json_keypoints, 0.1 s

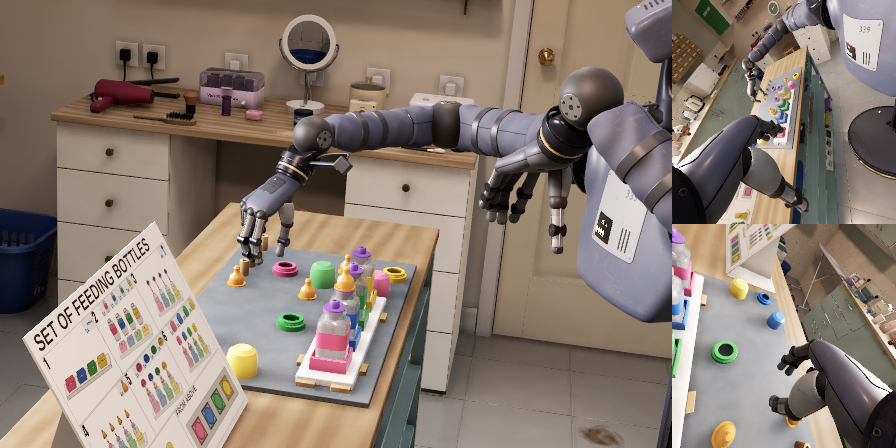R 575 -373 105, 0 0 -100, 89 46 0, 39, tips 15 20 125, 24 74 126, 6 74 126, -10 40 66, -22 39 59. L 370 200 342, 0 0 -100, -9 100 0, 96, tips 15 12 123, 21 -106 124, 4 -106 125, -13 -107 122, -28 -104 102. Camera 1022 1429 784, -29 -91 -32, -96 28 7
{"right": {"points": [575.9, -373.1, 225.0, 549.2, -386.5, 105.1, 601.5, -359.7, 104.9], "thumb": [14.7, 20.1, 124.7], "index": [23.7, 74.1, 125.7], "middle": [6.1, 73.7, 125.6], "ring": [-9.9, 40.0, 66.0], "little": [-21.5, 38.8, 59.4]}, "left": {"points": [369.8, 200.0, 462.0, 365.1, 257.4, 341.8, 375.4, 141.9, 342.2], "thumb": [15.1, 12.0, 123.1], "index": [21.1, -105.7, 124.2], "middle": [4.0, -106.2, 125.3], "ring": [-12.5, -106.9, 121.6], "little": [-28.1, -104.4, 102.2]}}

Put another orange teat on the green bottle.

{"right": {"points": [592.3, -417.0, 207.5, 565.7, -430.9, 87.6, 618.3, -404.0, 87.4], "thumb": [14.8, 20.4, 124.7], "index": [23.7, 73.4, 125.7], "middle": [6.0, 74.1, 125.6], "little": [-21.3, 38.8, 59.3]}, "left": {"points": [369.8, 200.2, 461.9, 365.1, 257.7, 341.7, 375.4, 142.1, 342.1]}}
